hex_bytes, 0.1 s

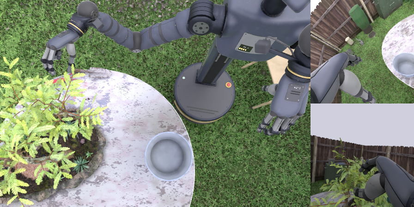R -333 740 292, -16 58 -80, -70 -64 -33, 45, tips 15 17 124, 23 77 126, 6 77 125, -10 40 66, -22 39 60. L 291 613 126, 0 100 0, 17 0 99, 96, tips 15 12 123, 21 -106 124, 4 -106 125, -13 -107 122, -28 -104 102. Camera 1429, -1 97 22, 100 1 0

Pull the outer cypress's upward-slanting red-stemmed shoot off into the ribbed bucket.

7F67AC87D80080080086D800800800800800800800800800800800800800800800800800800800800800000800800800800800800800800800800800800800800800
